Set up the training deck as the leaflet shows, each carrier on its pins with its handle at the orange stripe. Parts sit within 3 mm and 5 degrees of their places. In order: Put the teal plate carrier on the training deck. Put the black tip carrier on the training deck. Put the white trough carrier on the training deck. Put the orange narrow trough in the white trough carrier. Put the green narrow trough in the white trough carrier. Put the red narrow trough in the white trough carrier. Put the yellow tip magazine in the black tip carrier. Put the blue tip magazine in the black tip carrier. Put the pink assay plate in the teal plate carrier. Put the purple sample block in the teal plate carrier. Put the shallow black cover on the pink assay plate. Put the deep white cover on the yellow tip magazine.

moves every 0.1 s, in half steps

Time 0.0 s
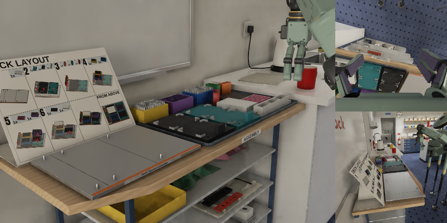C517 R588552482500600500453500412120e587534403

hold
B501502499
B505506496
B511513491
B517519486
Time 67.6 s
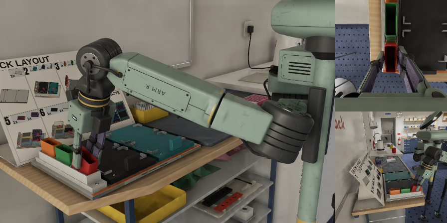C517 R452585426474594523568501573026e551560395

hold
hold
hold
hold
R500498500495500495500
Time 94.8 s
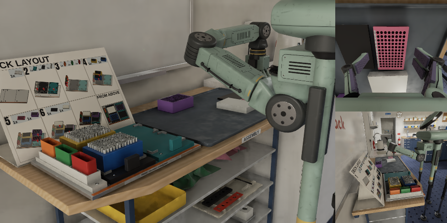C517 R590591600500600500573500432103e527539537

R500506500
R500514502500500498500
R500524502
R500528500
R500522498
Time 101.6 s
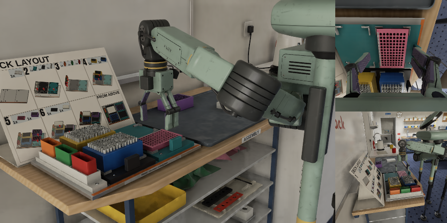C517 R492581482500600500574500432097e537542407

R513490619e427478567
R515498631e412492579
R515500629
R515500631
R513500631e438482600
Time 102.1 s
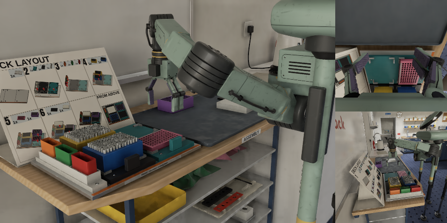C517 R496580511500600499574499432103e519536429

R513500633e431506609
R513502631e440508614
R515502631
R515502631e459508621
R513502631e463520625
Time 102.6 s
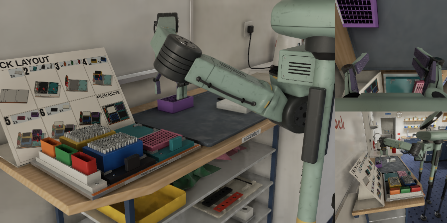C517 R500579546500600499574499432103e505536461

R512508628e477516623
R514512623
R512518609
R508526582
R504530554
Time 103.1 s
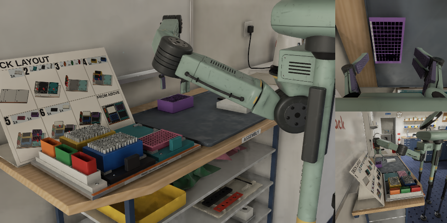C517 R505583579501600499573499432103e503539491

R500530528
R500522512
R501512504
hold
hold
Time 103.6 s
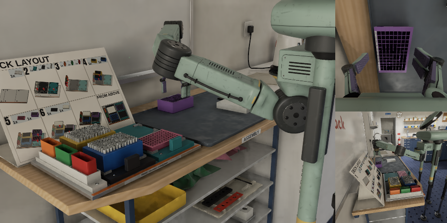C517 R505588583500600500574500432103e503541494

hold
hold
R502506498
R505516495
R505528495
R504536497
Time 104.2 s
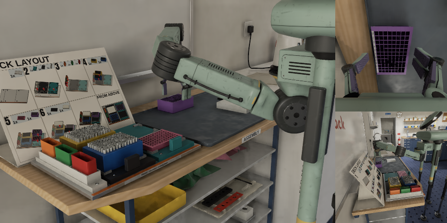C517 R506591582500600500574500432103e502542493

R502530500
R500520500502500500473
R500510500
R500506500500500500500
hold
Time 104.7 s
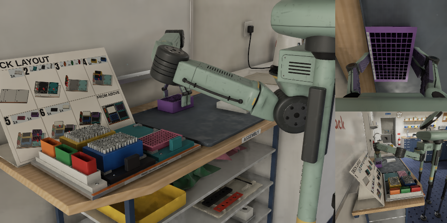C517 R506596582500600501573500432094e501544492

hold
hold
hold
hold
R500486500
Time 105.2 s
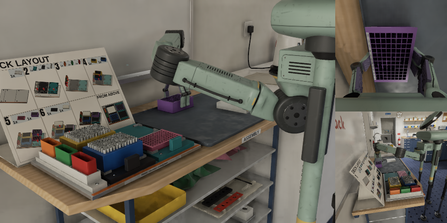C517 R506596582500600500574500432084e501544492

R499470496
R501446480
R500432458
R495436424
R489452395
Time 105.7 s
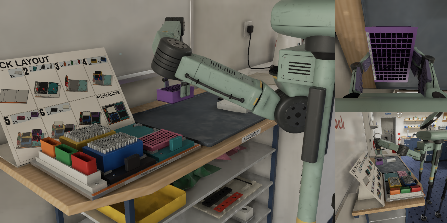C517 R506583573500600501573501432084e502538484

R479472380
R470486375
R460496376
R450498380
R443500383
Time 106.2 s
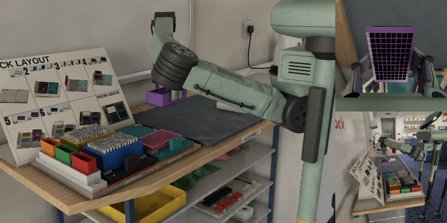C517 R498579544500600501573501432084e505540454

R439502386
R435502386
R434504390e532514429
R435508388e546492429
R442514395e543494437
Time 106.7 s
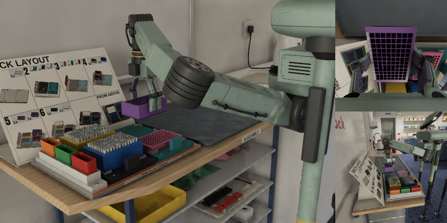C517 R479580512500600501573500432084e513544432

R457520415
R471528438
R482530462
R491526481
R497514494
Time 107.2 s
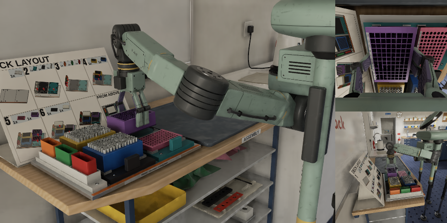C517 R471586497500600500573500432084e517548423

hold
hold
R502506500
R500512502
R500516500
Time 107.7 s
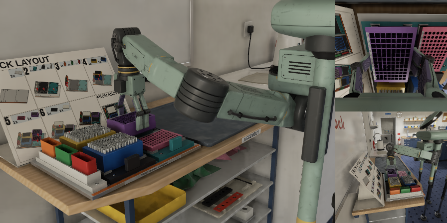C517 R471588497500600500573500432084e517549422

R500514500
R500514500
R500510500
R500506500
hold
hold
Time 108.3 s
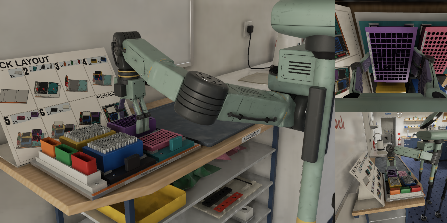C517 R471591497500600500573500432084e517551422

R500504500500500500515
hold
R500502500
hold
hold
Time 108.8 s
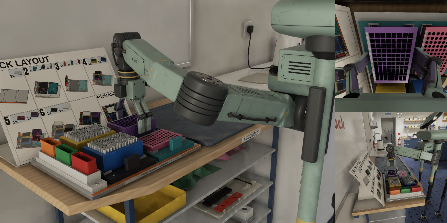C517 R471591497500600500573500432099e517551422

hold
R500494500
R500480500
R505462507
R517446520
R537450545500500500508
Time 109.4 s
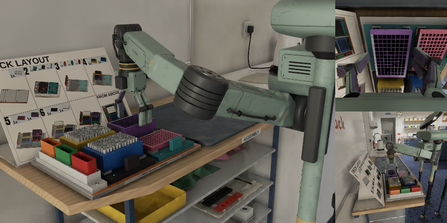C517 R473584499500600500574500432099e517547424

R559468574
R572484595
R579492602
R579498600
R581500599e479468566
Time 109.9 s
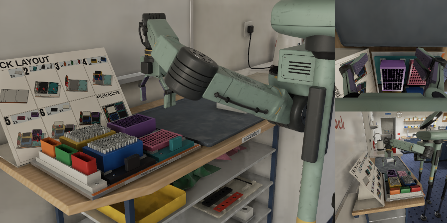C517 R492579522499600500574500432107e512539436

R581502601
R579502600e466496584
R579500600e461504595
R581500601e470498599
R581500599e473506607
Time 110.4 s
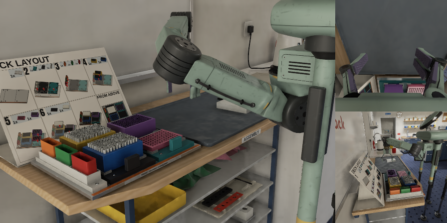C517 R514579548500600500574500432107e505535460

R581502599e482504612
R579502600e496492612
R577500598e499504617
R581498601e504512625
R577502600
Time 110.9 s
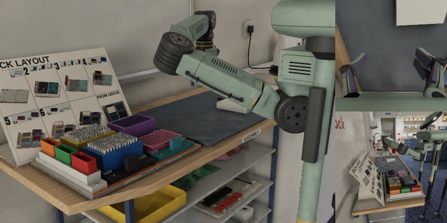C517 R536579574500600500574500432107e504536491

R579500602
R579500600
R579502600
R577506598
R574514594502500500500
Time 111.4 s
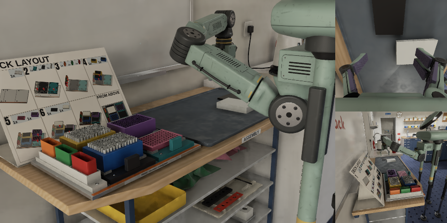C517 R555579597500600499574500432107e517534521

R572524593
R555536575
R538542551
R520542529
R506534513
